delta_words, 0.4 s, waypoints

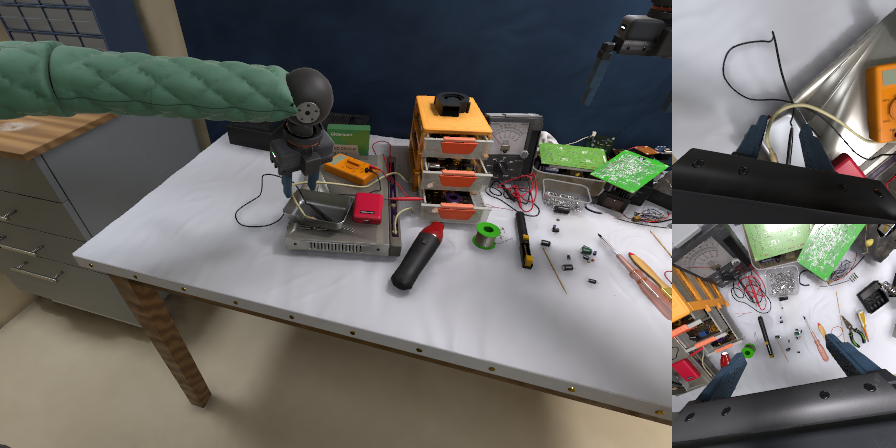R 497 206 578, 0 100 0, 96 0 -28, 110. L -77 391 594, -13 97 22, 87 1 50, 45. Camera 1232, 0 64 77, 100 0 0

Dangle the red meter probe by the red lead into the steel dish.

R left 29 down 25 away 4 ccw 2 close 28 L right 8 up 34 near 6 tipaway 0
